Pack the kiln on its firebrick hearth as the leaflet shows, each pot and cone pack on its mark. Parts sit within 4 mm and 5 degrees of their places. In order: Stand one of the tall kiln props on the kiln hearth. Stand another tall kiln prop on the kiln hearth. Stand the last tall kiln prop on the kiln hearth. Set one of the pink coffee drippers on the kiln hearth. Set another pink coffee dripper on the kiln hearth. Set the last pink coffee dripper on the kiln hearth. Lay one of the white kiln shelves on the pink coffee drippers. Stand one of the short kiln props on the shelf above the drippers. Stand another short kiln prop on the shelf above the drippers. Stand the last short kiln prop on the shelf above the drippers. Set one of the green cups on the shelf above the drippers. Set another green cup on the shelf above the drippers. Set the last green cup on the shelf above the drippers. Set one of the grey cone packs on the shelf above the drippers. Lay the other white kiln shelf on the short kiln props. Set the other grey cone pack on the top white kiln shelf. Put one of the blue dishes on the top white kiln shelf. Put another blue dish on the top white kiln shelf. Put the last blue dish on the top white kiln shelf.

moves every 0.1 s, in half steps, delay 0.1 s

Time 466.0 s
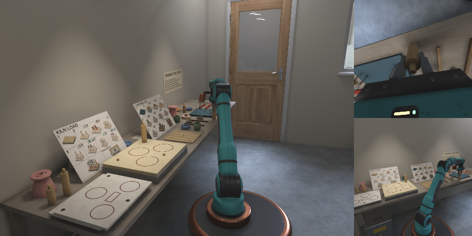C516 R579642796500600500456500410033

R453442406
R444456387
R437464377
R437472373
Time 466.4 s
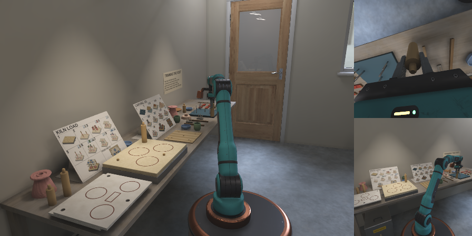C516 R572633782500600501456501410033

R435474372
R438476371497498501500
R438476371
R437478373
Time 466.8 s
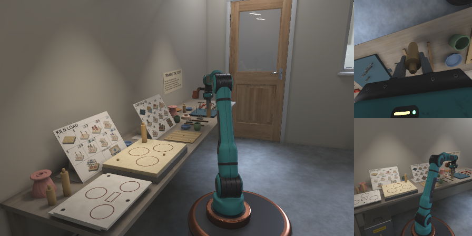C516 R561629761500600501456501410033

R437480373500498500500
R435480372
R436482370
R436482370499498502500
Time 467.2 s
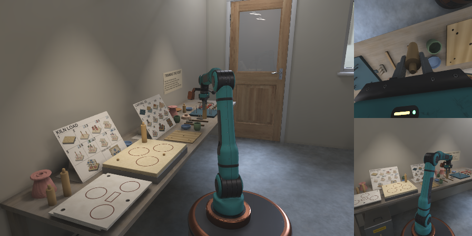C516 R550626740500600500457500410033

R438482371
R437482373499498502500
R437484373
R435484372500498500500
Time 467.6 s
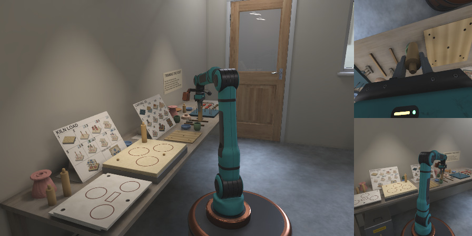C516 R539624718500600500458500409033

R436484370
R436482370
R437484373499498502500
R437484373
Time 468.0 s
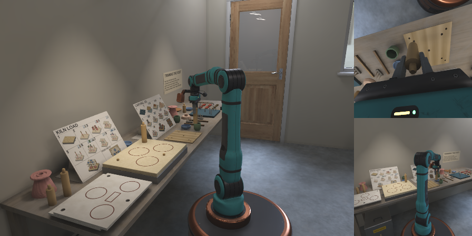C516 R528622697501600501459501409033

R437484373499498502500
R436482370499498502500
R436482370
R435482372499498502500
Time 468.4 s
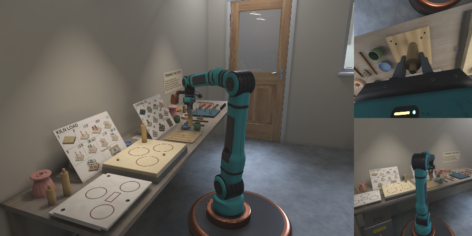C516 R517620675500600501460501408033

R435484372
R436484370
R436484370499498502500
R438484371
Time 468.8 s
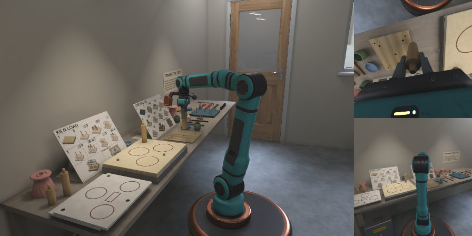C516 R506618654500600501461501408033

R435486372
R435486372497498501500
R435486372
R438488371497498501500
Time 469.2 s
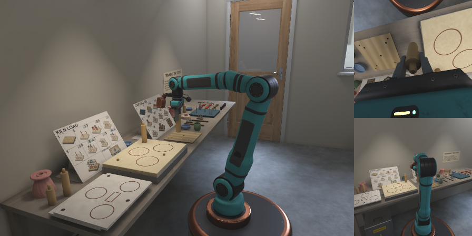C516 R495616632500600501462501408033

R438488371
R441490368499498502500
R444492367
R451494366
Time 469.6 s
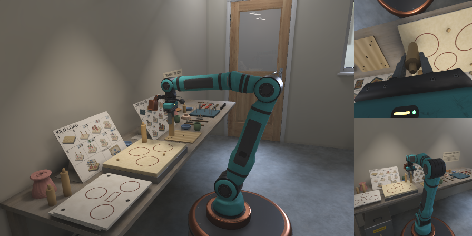C516 R485614610500600501463501407033

R457498366
R467506375
R473516389
R483530416
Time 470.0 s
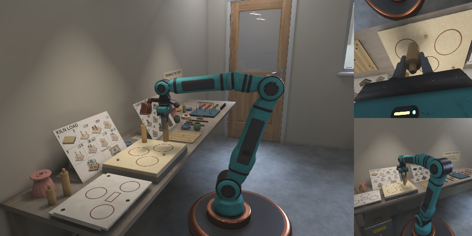C516 R478615588500600501463501407033

R489540442
R494542469498500499500
R498534486
R500520496
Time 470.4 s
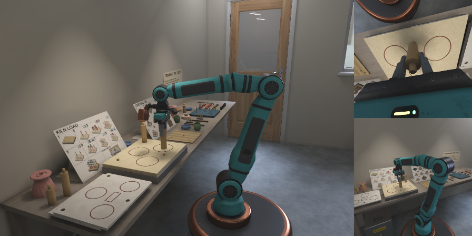C516 R475621577500600501463500407033

hold
hold
hold
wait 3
R499496502
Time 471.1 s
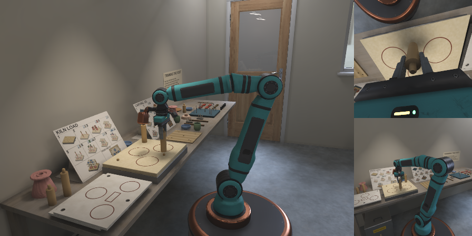C516 R475624576500600500463500407033

hold
hold
hold
hold
R504508500
